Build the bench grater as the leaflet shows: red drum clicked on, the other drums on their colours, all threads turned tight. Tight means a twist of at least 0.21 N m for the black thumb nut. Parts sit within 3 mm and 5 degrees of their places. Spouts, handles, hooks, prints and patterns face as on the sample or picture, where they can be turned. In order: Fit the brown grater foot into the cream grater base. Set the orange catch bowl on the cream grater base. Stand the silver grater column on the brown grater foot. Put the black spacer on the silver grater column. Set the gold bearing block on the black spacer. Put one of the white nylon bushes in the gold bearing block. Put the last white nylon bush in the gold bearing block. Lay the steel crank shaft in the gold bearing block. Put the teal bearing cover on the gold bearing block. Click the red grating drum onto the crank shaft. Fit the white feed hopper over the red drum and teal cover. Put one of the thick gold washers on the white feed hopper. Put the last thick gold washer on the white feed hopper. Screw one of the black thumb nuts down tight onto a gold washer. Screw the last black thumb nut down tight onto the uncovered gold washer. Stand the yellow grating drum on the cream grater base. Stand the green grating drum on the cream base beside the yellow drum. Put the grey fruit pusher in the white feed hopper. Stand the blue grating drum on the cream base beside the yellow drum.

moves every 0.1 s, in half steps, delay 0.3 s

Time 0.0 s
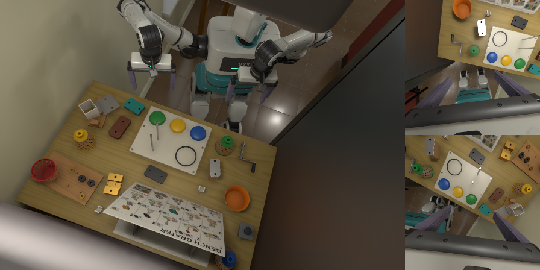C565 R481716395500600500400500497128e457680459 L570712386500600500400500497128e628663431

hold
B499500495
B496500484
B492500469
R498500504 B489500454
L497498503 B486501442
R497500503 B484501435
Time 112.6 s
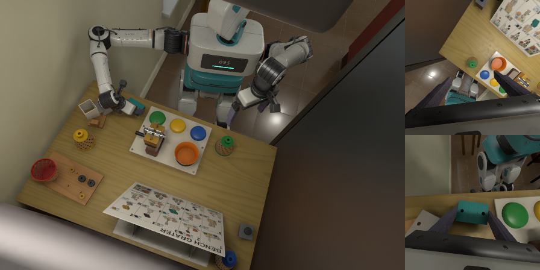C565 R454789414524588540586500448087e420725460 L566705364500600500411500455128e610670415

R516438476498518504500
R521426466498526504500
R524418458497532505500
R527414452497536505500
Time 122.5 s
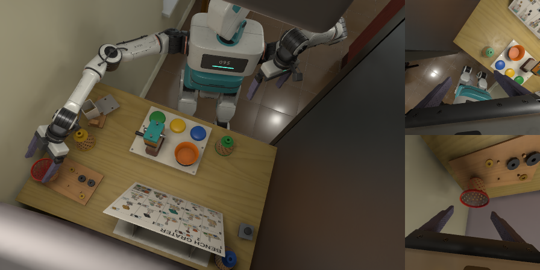C565 R375757322447571454566500424113e436712424 L588705393500600500411500454128e644663436

R500500500501500502500
hold
hold
R500504500
R499508498
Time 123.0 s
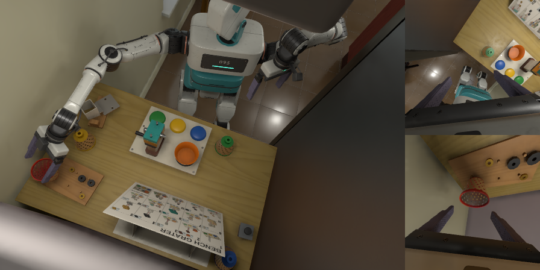C565 R375757322447571454566500424113e437712424 L588705393500600500411500454128e644663436

R496518498
R497526497
R499536498
R499540498
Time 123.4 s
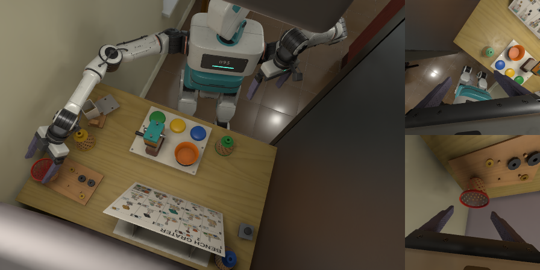C565 R374758322446571454565501424113e437712423 L588705393500600500411500454128e644663436

R497538500
R498532501
R501520502
R500512500
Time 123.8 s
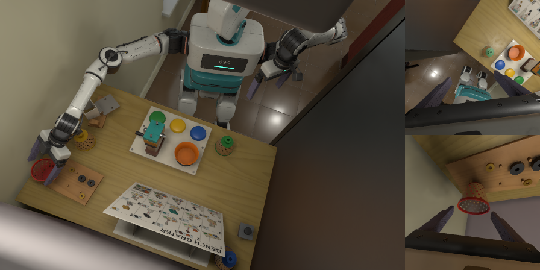C565 R374765321446571454566501424113e436715423 L588705393500600500411500454128e644663436

hold
hold
hold
R503500500500500500462
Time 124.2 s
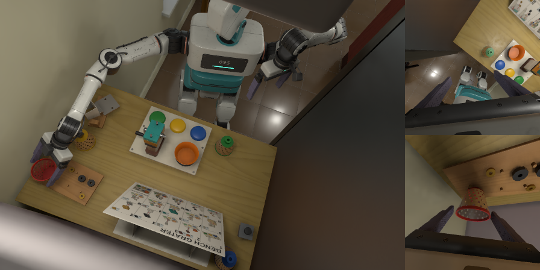C565 R374770321446571454565501424113e436717423 L588705393500600500411500454128e644663436

hold
hold
hold
hold
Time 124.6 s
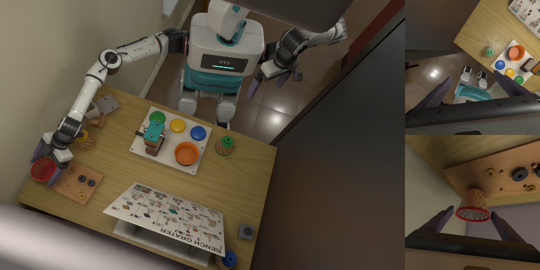C565 R374770321446571454566501425113e436717423 L588705393500600500411500454128e644663436

hold
hold
hold
hold
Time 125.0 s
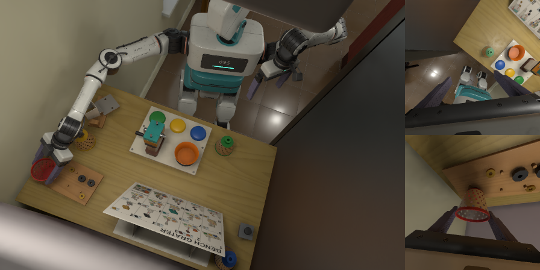C565 R374770321446571454566501424090e436717423 L588705393500600500411500454128e644663436

hold
R500488500
R503474500
R515458502504496505500e495488510
R532448506509492508500e493482517
R555444511515488511500
R573448513520484514500
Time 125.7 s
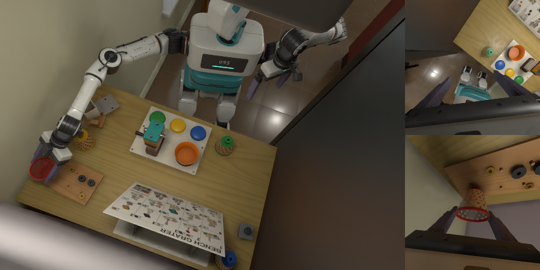C565 R375767322446571454566501425090e436716423 L588705393500600500411500454128e644663436

R584454517523482517500
R591460519527480519500
R594462519528478520500
R596462519530478519500e513478494
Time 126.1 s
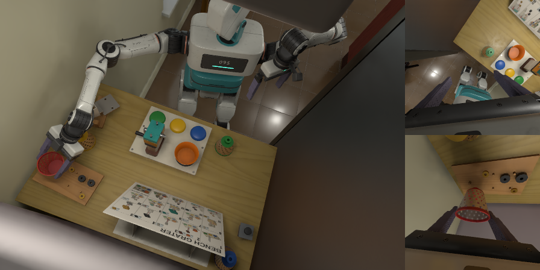C565 R388755324444571457572517433090e435710427 L588705393500600500411500454128e644663436

R596462519529480518500e519476486
R595464518529478518500
R596462519531478518500
R596462519531478518500
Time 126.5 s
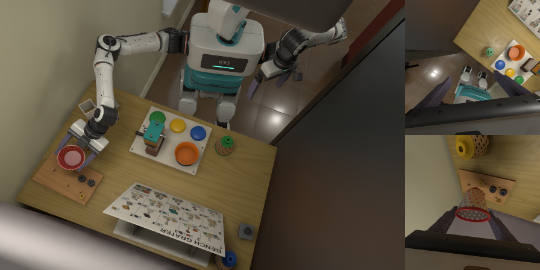C565 R408746328440570462577541452090e436704428 L588705393500600500411500454128e644663436

R596462519530480516500
R594462519530480516500
R596460519532478515500e558456476
R596460519532478515500e567452479
